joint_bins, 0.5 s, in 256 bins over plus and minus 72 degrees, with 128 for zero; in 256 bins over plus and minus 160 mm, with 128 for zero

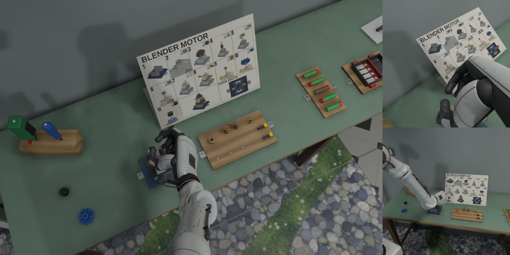R joints 20 25 128 -31 -49 101, 682 -43 943, 50 66 -56, 80 -60 1, 4, tips 25 48 154, 25 85 157, 9 62 105, -14 57 93, -31 55 85. Torso joints 527. Base. Camera 302 -98 1928, 39 -7 -92, -17 -99 0

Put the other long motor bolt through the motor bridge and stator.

130 127 127 169 132 105 8 128 128 128 128 128 128 128 128 128 128 128 128 128 128 128 128 128 128 128
